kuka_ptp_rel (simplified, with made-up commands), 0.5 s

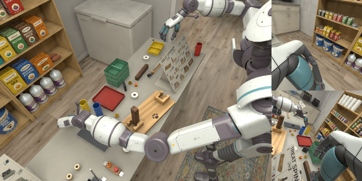R joints 145 100 -117 125 102 -53 -15, 532 -413 1157, 15 14 -98, 77 60 20, 46, tips 21 24 153, 34 91 154, 9 92 154. L joints 75 20 -39 46 30 -39 70, 1069 252 894, 41 -50 -76, -77 -64 1, 31, tips 21 -21 153, 22 -92 154, 9 -54 81. Torso joints 505. Base. Camera 400 717 1907, 22 -61 -76, -96 -28 -6

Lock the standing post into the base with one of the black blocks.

R: PTP_REL {A1 -0.02, A2 -0.06, A3 -0.07, A4 -0.19, A5 0.13, A6 0.06, A7 -0.18}
R: GRIP(47.0)
L: PTP_REL {A1 -6.10, A2 10.45, A3 1.52, A4 19.72, A5 22.96, A6 -11.22, A7 -16.66}
L: GRIP(16.7)
L: SET_middle({middle_x -0.2, middle_y -2.0, middle_z -1.3})
